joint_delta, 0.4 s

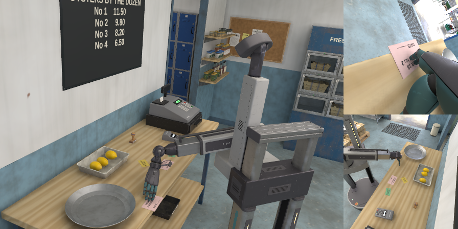R joints -80 80 113 -147 66 85, 72 637 899, 16 18 -97, -94 33 -9, 93, tips 15 -37 105, 21 131 99, 4 133 102, -13 132 99, -32 124 77. Torso joints 711. Camera -1243 1150 1895, 85 -39 -35, -38 -92 9

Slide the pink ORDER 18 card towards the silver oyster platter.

R496500498496498504500t500500500i501499500m501498501l500500500
